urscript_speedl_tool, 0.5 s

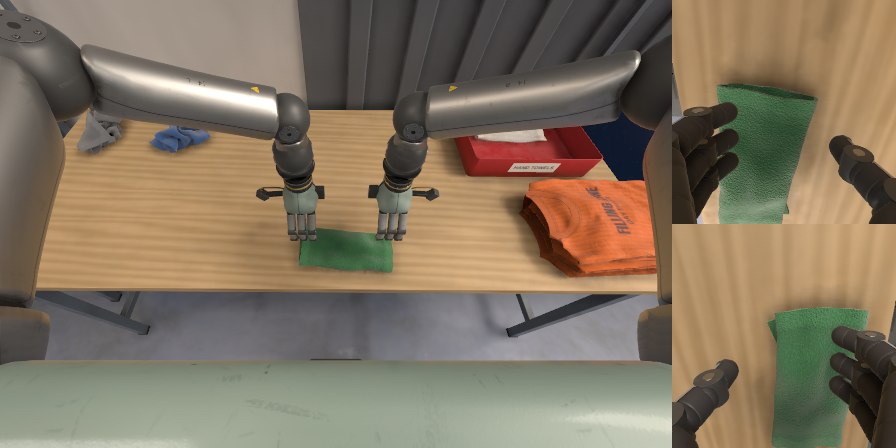R 129 589 386, 0 100 0, 0 0 -100, 74, tips 0 -47 145, 23 46 147, 0 45 147, -23 45 147. L -78 589 385, 1 100 0, 1 0 100, 73, tips 0 47 145, 23 -45 146, 0 -44 147, -23 -45 146. Base. Head 0 57. Camera 1495, 0 84 54, 100 0 0

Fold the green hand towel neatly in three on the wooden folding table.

speedl(in_tool([-0.010, 0.007, 0.029, 0.00, 0.00, 0.00]), a=5) # right
rq_move(136) # right
set_thumb([0.000, 0.018, -0.001]) # right
set_index([0.000, -0.017, 0.000]) # right
set_middle([0.000, -0.016, 0.000]) # right
set_ring([0.000, -0.016, -0.001]) # right
speedl(in_tool([-0.013, 0.002, 0.029, 0.00, 0.00, 0.00]), a=5) # left
rq_move(138) # left
set_thumb([0.000, -0.018, -0.001]) # left
set_index([0.000, 0.018, 0.000]) # left
set_middle([0.000, 0.019, 0.000]) # left
set_ring([0.000, 0.018, 0.000]) # left
set_base([0.000, 0.000, 0.000])
set_head([0.00, 0.00])
